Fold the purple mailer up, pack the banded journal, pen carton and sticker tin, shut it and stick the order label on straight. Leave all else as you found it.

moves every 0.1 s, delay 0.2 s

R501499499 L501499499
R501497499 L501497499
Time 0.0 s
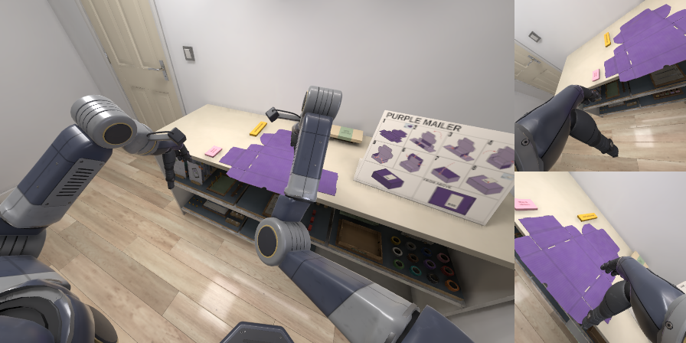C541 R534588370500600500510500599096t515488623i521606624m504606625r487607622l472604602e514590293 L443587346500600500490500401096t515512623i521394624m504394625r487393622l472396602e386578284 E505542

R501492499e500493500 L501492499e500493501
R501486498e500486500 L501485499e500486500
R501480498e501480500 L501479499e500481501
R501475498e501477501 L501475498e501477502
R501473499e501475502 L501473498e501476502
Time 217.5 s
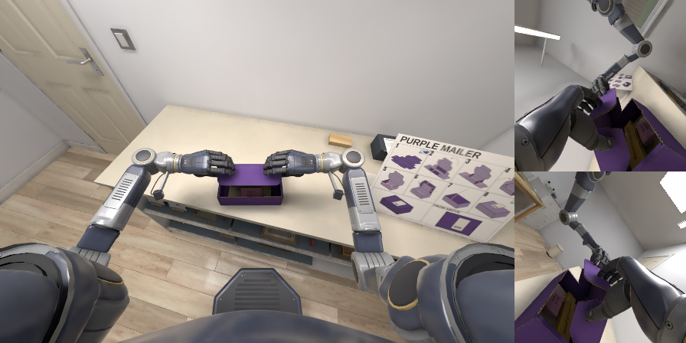C554 R516623334431568525428436474073t513498625i521584626m504587625r488582622l473584609e576629261 L473623335570568523428564527070t514499624i521415625m504412625r488418622l473416609e399614261 E500554

R499504499t500502501i500499500 Ll500498500
Ll500498500
Rt500503501m500497500
Rt500504501m500496500 Lt500498501
R501500500t500496499i500509500m500506500r500509500l500505500 L499499499t500505500i500490500m500492500r500488500l500493498
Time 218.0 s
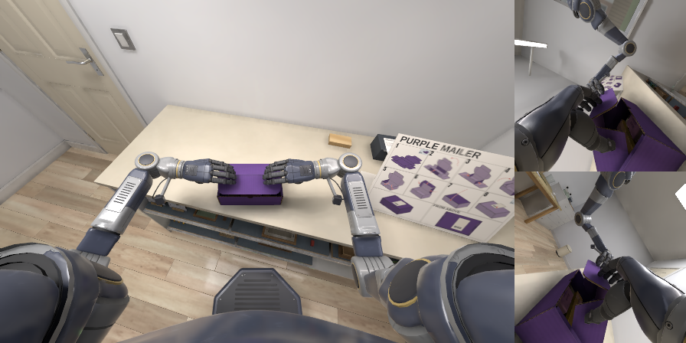C554 R516628331432569526427442464077t513495624i521585626m504588625r488582622l473584609e575630259 L472628332568569525427558536077t514503624i521412625m504409625r488414622l473413609e399614260 E500554

R504500500t501484494i500520499m500519500r500522500l499521492 L497499498t501514497i500487500m500483500r500479500l500484493
R507499499t502480491i500525495m500522499r500521499l500520492 L494499498t502518494i500483497m500483498r500478498l499483492
R509497498t502488494i500523492m500524496r500516498l500516492 L493497498t501511496i500488497m500489498
R511494498t501499499i500509496m500510497r500509498 L490495498t500501499i500492497l499494496
R515490497t502506503i500503498m500501499 L486491497
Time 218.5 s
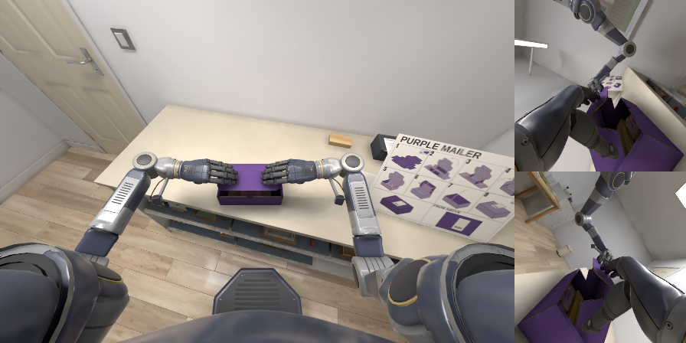C554 R518628331433569526427442464096t515479619i521606624m504607625r488603622l472603603e575630259 L471628331568569525427558536096t515517621i521396624m504393624r488393621l472397603e398614259 E500554

R518484497t500506504i500499501m500495501 L483485497
R518476497t501503502 L483478496t500499501i500501500e489490499
R515470498499500499500t499499499i500497501m500495502r500497501l500497502 L485472496e488488499
R510468500499500498500t499504502 L489468496500499501500e489487500
R503472507497502496500t499506502i500495502m500499500 L494469497498496501500t500494503i500506503m500506502r500507502l501505504e490489498
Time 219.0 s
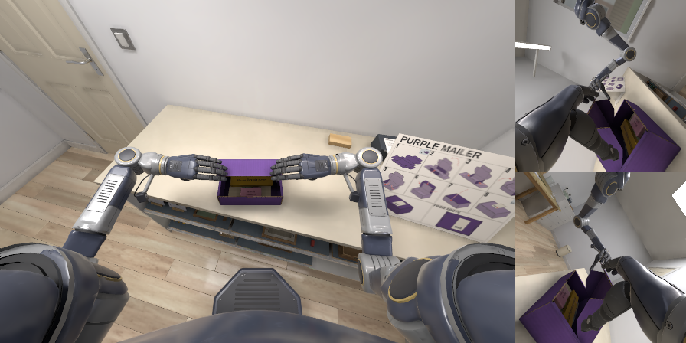C554 R526619330433569526427442465096t516484621i521610622m504610624r488610620l472607600e578628260 L462620330568569525427558536096t515516621i521391622m504391624r488390620l472393600e395611257 E500554

R495484519494504492500t500501501i500499501m500499501r500500501 L499478498495492502500t500487503i500510503m500511502r500512502l501509506
R489495529493504488500t500503501m500499500r500500501 L504488499493489503500t500487503i500511503
R485502535492505486500t500500501 L507495500492487504500t500490501i500510501m500512500r500512500l500507504
R483505537491506485500 L508498501491485504500t500498500i500512500m500512500r500511500l500510504
R483505538491506485500e502469541 L509499501491485504500t500501500i500511500m500511500r500510500e495495491
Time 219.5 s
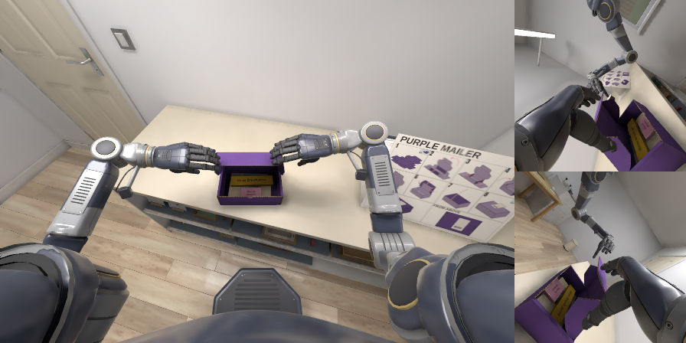C554 R525610340445581522417451474096t515487623i521605625m504607625r488607622l472604602e586620272 L461609330561574528421557521087t515504625i521402626m504401625r488401622l472401605e390607255 E500554

R483506538491506485500e497467541 L509498500492485504500t500494500i500504500m500505500r500505500l500504502e493492493
R483506538491507485500e489466540 L509498500492485504500t500497500m500499500r500503500l500502501e492490495
R483508537492506486500e482466538 L509499501491485504500t500493501i500501500m500501500
R483510534493506487500 L509499501491485504500t500498500
R483516529493505488500 L509499501491485504500l500501500
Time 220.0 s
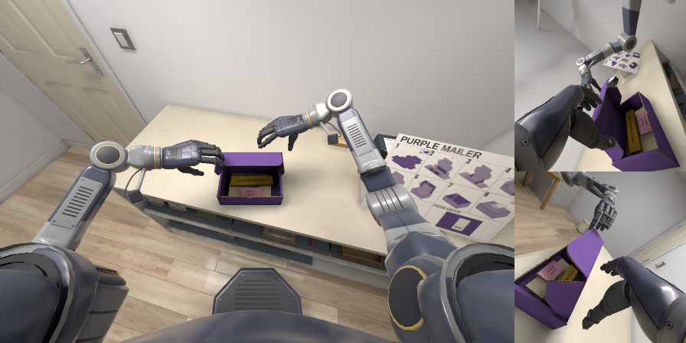C554 R517614361473596510404473491096t515488623i521604625m504606625r488607622l472604602e585603295 L465608331546584530415551488072t515498625i521411626m504411625r488413622l472409609e387603250 E500554

R484524522495504490500 L509499501491485504500t500500499
R484532515497503493500 L509498501491484504500t500499499
R484539508498502496500 L510498500491484504500t500497500
R484544503 L510498500491485504500i500502500m500501500
R484548499 L510499501491485504500t500491500i500506500m500503500e496476525
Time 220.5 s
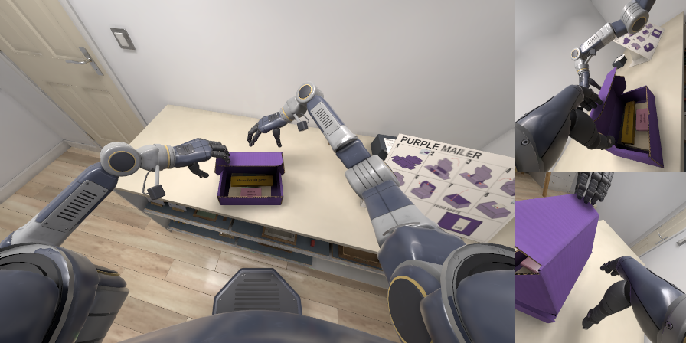C554 R508627373491600500400491500096t515488623i521604625m504606625r488607622l472604602e572591308 L469608332530592525419539455067t515496624i521413626m504413625r488413622l473411609e381593254 E500554

R487542498 L510499502491485504500t501485500i500509500m500505500e500478529
R493522498 L510499502491485505500t500500499i500498500m500499500
L509499502491485505500t500505500
L510500502491484504500i500492500
L510500502491484504500i500497500
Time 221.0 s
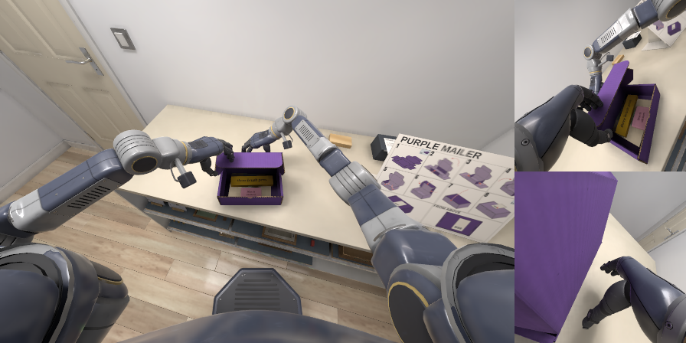C554 R502646374491600500400491501096t515488623i521604625m504606625r488607622l472604602e563596307 L474608333516598515433522429055t515486624i521418626m504416625r488413622l473411609e380581268 E500554

L509500502491485504500i501500500
L509500503490485505500i500501500
L509501503490485505500m500497501
L509502503490485504500m500496501e520484530
L509502502490485504500m500494501
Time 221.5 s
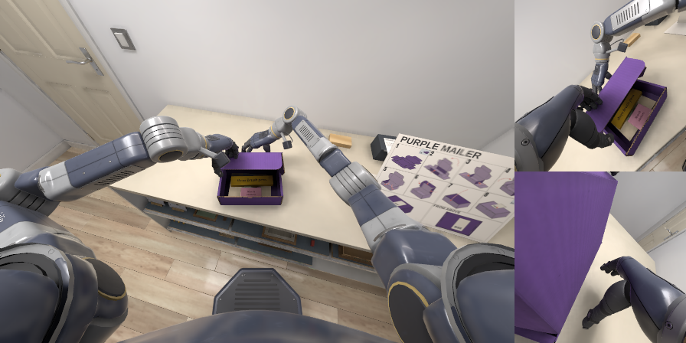C554 R502646374491600500400491501096t515488623i521604625m504606625r488607622l472604602e563597307 L478608334505600502456504410062t515492625i521413626m504417624r488413622l473411609e388574286 E500554

L509502502490484505500m500493501r500499500
L509503503489485505500m500493501
R501500500 L509503503489485504500m500493501
L509504502489485504500i501496500
L508504502491488503500m500493502
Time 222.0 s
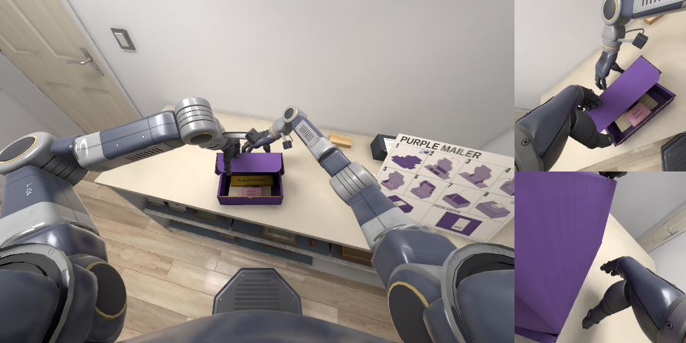C554 R502646374491600500400491501096t515488623i521604625m504606625r488607622l472604602e563597307 L482607336499599486484486402061t515493625i520417626m504416625r488414621l473411609e400566301 E500554

L505504501494494502500i501494500m501492502
hold
L500503498i501495499
Lm500495500
Lm500496500
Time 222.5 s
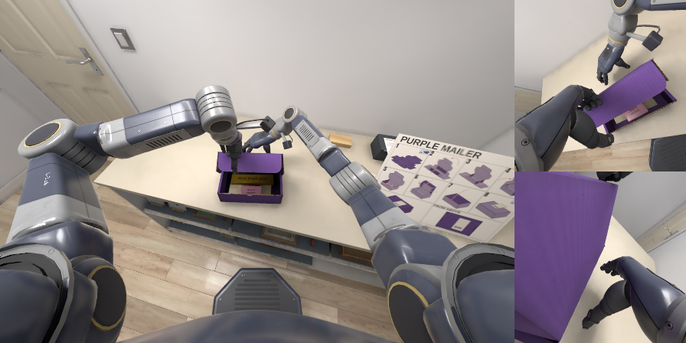C554 R502646374491600500400491501096t515488623i521604625m504606625r488607622l472604602e563596307 L484607336497597477500477403064t515493625i521415626m504413626r488413622l473411609e409563307 E500554

R501499499 Li500496500
R509488496
R520474492500501500500e523498496 Lm500497500
R526467490500502500500e528497495
R526466490e525496495
R525467490500501500500 Lm500498500
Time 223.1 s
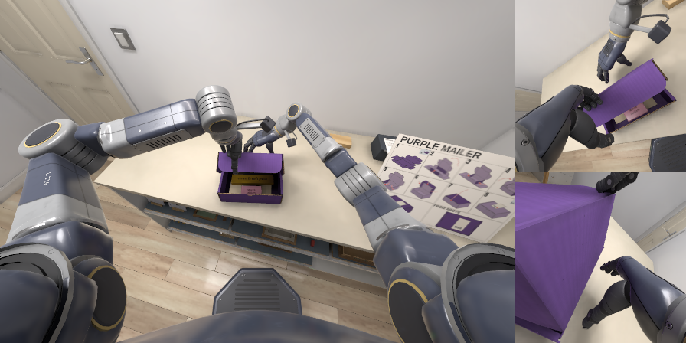C554 R506640372491600500400491502096t515488623i521604625m504606625r488607622l472604602e569597306 L484608336498597477500477403065t515493625i521414625m504412626r488413622l473411609e409564307 E500554

R524468490499502500500
R520475488
R514484485 Li500496501m501499500
R507494482
R501501480500500500500
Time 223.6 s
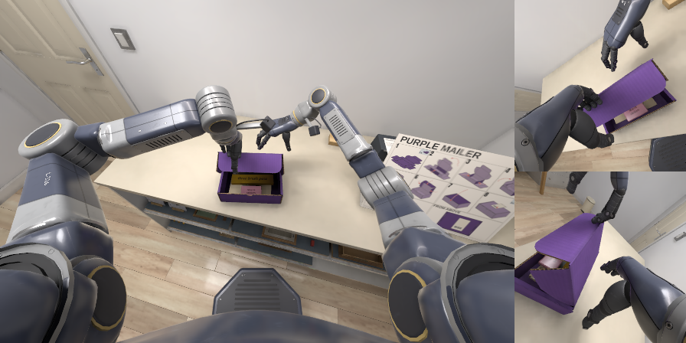C554 R519623367491600501400491504096t515488623i521604625m504606625r488607622l472604602e581596302 L484608336498597477500477403065t515493625i521414625m504412625r488413622l473411609e408564308 E500554

R499505481 Lm500501500
R499505484 L500502498
R499506486 L500503499500501500500m499502500
R499507487e505506493 L501505501502501499500i501495499
R499509486 L502510503505502499500
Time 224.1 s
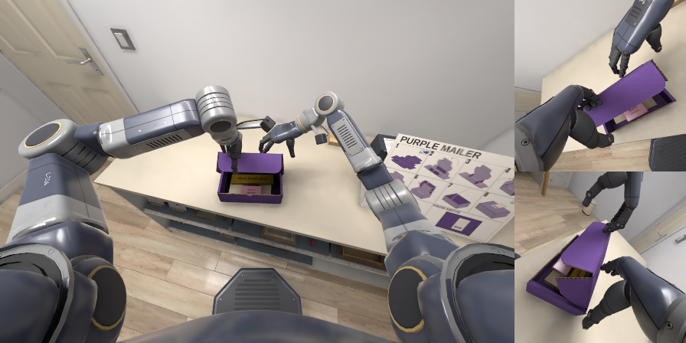C554 R520623357491600501401491505096t515488623i521604625m504606625r488607622l472604602e585601296 L484607336498597477500477403064t515493625i521414626m505412625r488413622l473411609e409564308 E500554

R498511485i506501500 L503515504508504499500m500499500e497507497
R498510488 L503513503506503499500i502489500e495505497
R497509491i511499501 L503510502501502499500i502486500m501491501e499505499
Ri513499502 L503509503i502484500m502489502r500496500e501505500
Ri510500500 Li502484499m501495501e498502499
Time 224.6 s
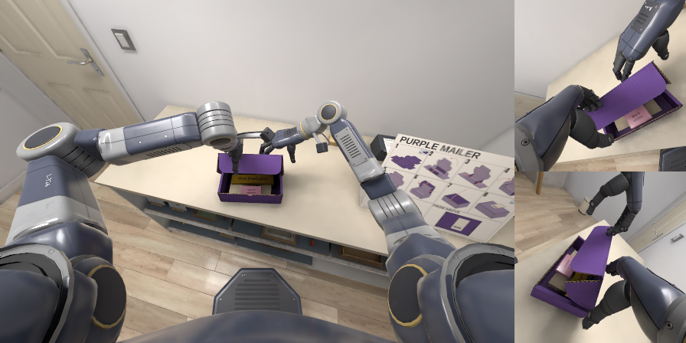C554 R521625354489599503401489509096t515488623i512607623m502607625r488607622l472604602e587605292 L485610338498599489497489401057t515493625i520421625m503421624r487416621l473411609e407565307 E500554

Li500501500m500501500r500499500
Ri503500500 Li499507500r500501500
Ri502497501
Li499505500
Ri501498500
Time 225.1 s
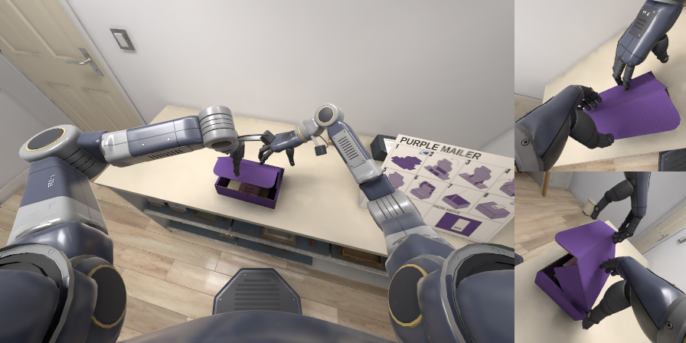C554 R520627351491600500401491505096t515487623i525606624m504606625r488607622l472604602e587605291 L485613338498599487495487401067t515493625i522409625m504413626r488412621l472411609e407566306 E500554

Ri500498501 L499506502498506500500
Ri500498501 L498513504497513501500
R500500500500501499500i499497501 L497515505497515501500
R500501502500503499500i499500499 L497514505497515500500
R502504510500508500500i497502499 L498510502501510499500
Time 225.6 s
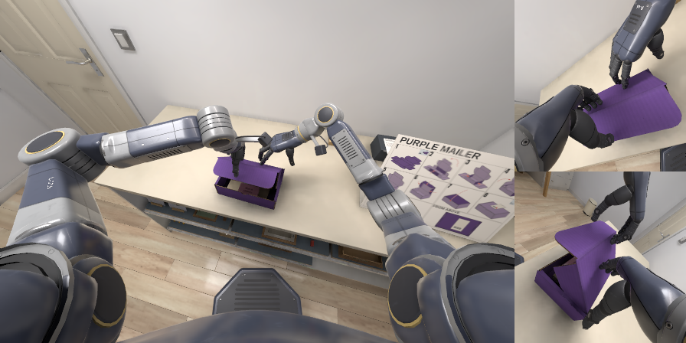C554 R520627351491600500401491505096t515487623i525604625m504606625r488607622l472604602e587605291 L485616339496599485486484402064t515493625i521414625m504413625r488413621l472411609e406568305 E500554

R503508520500513500500i497503499 L498507498505504498500
R500512524500514500500i497500500 L499504497508500497500m500501500
R496517525501513500500i498500500 L499503497509499497500
R491525525501508500500i499501500 L499504497510500496500
R485532525i500501500 L499504497511500496500t499499500m500501500l500501500e490509490
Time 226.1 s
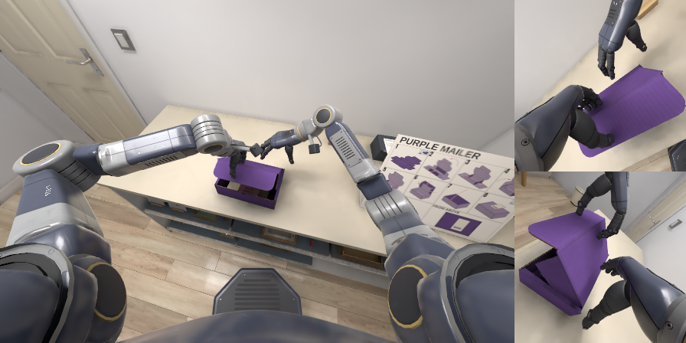C554 R520631359492600501403492522096t515488623i522605624m504606625r488607622l472604602e585606292 L484621340496599490471489405064t516493625i521414625m504413625r488413621l472411609e401572301 E500554

R481532518i500501500 L499506497513500495500e488511487
R479529509 L498507497515500494500t499499500i500502500m500502500r500502500l500502500
R482522501 L498508496516500494500t500497500i500503500m500501500
R486516497 L499509495516500494500t500489499i500507500m500503499r500503500l500502500
R492509496 L499509496517501493500t500479498i500511500m500505499l500502500
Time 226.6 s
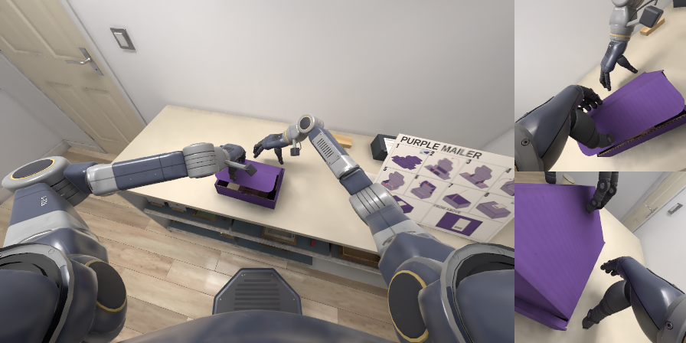C554 R512646371492600502404492528096t515488623i521606624m504606625r488607622l472604602e576606297 L484623340505599512472513405063t515492625i521414625m504415625r488414621l473412609e396578294 E500554

R497504496 L499510497517501493500t501476496i500513499m500507499r500506500l500506500
R499501496 L499510498516501493500t500487499i500508500m500504500e494530466
R500501497 L499510498516501493500t500495500i500510499m500507500r500510500l500509500e496528464
R500500498 L499511498516501493500t500502501i500505500m500504501r500508500l500507500e499529460
L499512499516501493500i500505499m500503500
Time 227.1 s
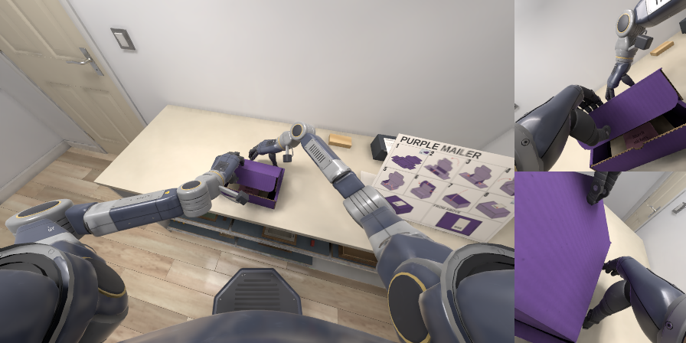C554 R508651370492600503404491528096t515488623i521606624m504606625r488607622l472604602e574608296 L484627340518589542474545414041t516477623i521422625m504420624r488420621l473419609e391594278 E500554

L499514497512502494500r500501500
L498517494508502496500t500498500i500501500r500501500
L499517494500501499500
L499514495492500503500t500495499i500503500m500503500l500504500
L499509495487499505500t501494499
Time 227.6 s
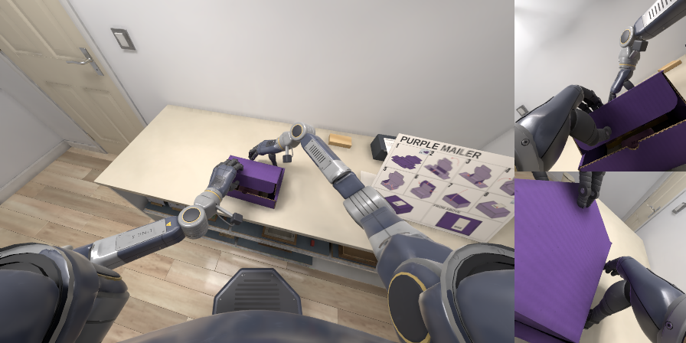C554 R508651369492600503404491528096t515488623i521606624m504606625r488607622l472604602e574608296 L483632339529574561479567429039t515479624i521426625m504424625r488426622l473425609e391607257 E500554

L499506495485498507500r500501500
L499505495483498508500i500504500
L499504494483498508500m500503500l500501500
L499504495484499508500t500501500i500501500m500502500
L500505496484499507500t499503501i500499500m500501500e506479534
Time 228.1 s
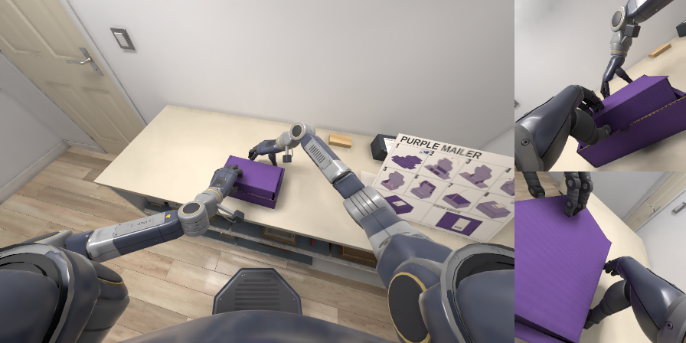C554 R508651369492600502404491528096t515488623i521606624m504606625r488607622l472604602e574608296 L482637335520588543475547415034t516475623i521428625m504425625r488427622l473429609e389600268 E500554

L500507497483499507500t499505501i500497500m500499500r500498500l500498500
L500508497483500507500t500502500i500499500m500501499r500501500l500499500
L501509497484500507500t500502500i500498500m500501500r500499500l500498500
L501509498484499507500t500502500i500497500m500500499r500498500l500498500
L501506498489500505500m500498500r500497500
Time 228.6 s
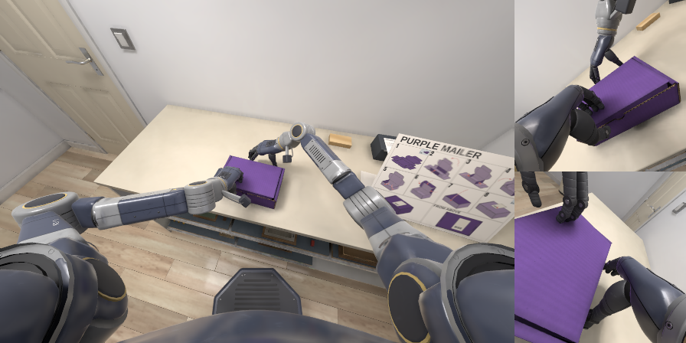C554 R508651369492600502404491528096t515488623i521606624m504606625r488607622l472604602e574608296 L481641333506599514471515405038t515478624i521427625m504422625r487426622l473429609e393590285 E500554

Lt500502500m500499500
L500503498498500500500m500501500l500499500
hold
hold
L500503498
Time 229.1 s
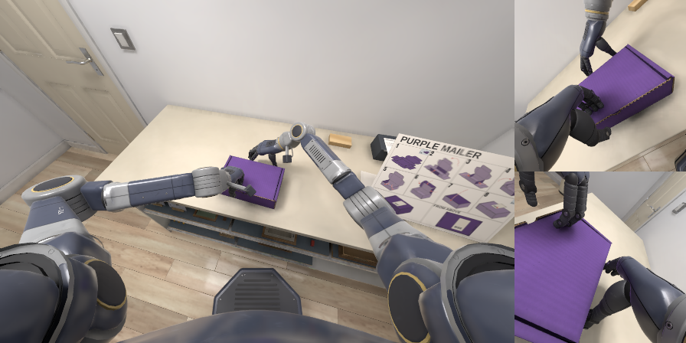C554 R508651369492600503404491528096t515488623i521606624m504606625r488607622l472604602e574608296 L481643332499600499471498404042t515480624i521424625m504423625r487424622l473427609e396586291 E500554

hold
hold
R500499498
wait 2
R502491503 L499492495
R504482506 L496481493t500497500i500503500m500503500r500504500l499501500e495488501
R506474505e506487509 L487473495t500496500i500505500m500504500r500505500e488481495
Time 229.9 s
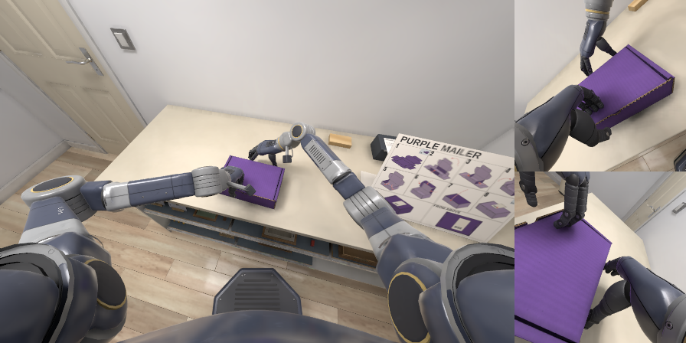C554 R508651369492600503404491528096t515488623i521606624m504606625r488607622l472604602e574608296 L481643332500600498471498404041t515480624i521424625m504424625r487424622l473426609e396586291 E500554

R508468501 L477470496m500504500e481479486
R512463496 L468471497502500500500t500500501i500500501m500499500e473478474
R515463491500501500500 L462474499503501499500t500492499i500504500m500501500r500501500
R520470484500502499500 L457481501506501498500t500499500i500502500m500502500
R524479478499502499500 L454489502510501496500t500493499i500506499
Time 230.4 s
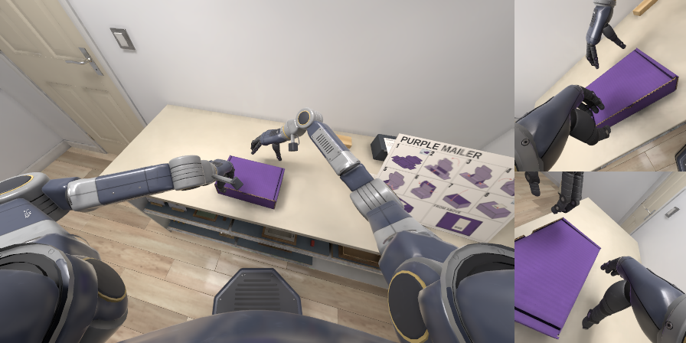C554 R512637370492600503404491528096t515488623i521606624m504606625r488607622l472604602e578603298 L472630330499600499471499404034t515477624i521428625m504427625r487429622l472427609e387577285 E500554

R528487473499502499500 L451496502513502495500t500504501i500499500e477498422
R531491469499502498500 L450500502515503494500i500499500e486494420
R532493467499503498500 L450502503516503494500
R532494467499503499500 L450503503516503494500
R532494468499503499500 L450503504516503494500
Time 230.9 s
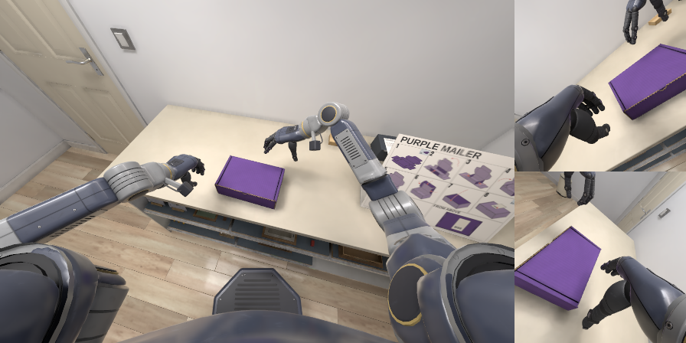C554 R526626358494600503406493532096t515488623i521606624m504606625r488607622l472604602e589606290 L447624332508598518468520407030t515475624i521430625m504429625r488429622l472427609e374573248 E500554

R532494469498502498500e516507474 L449502505516502494500
R531494469498502498500e515505474 L448501505517502494500
R532494468499503498500 L449501504517503493500e500477508
R532494467499503498500 L450502503516503493500e499499507
R531493467498502498500 L451502503516503494500e498515506
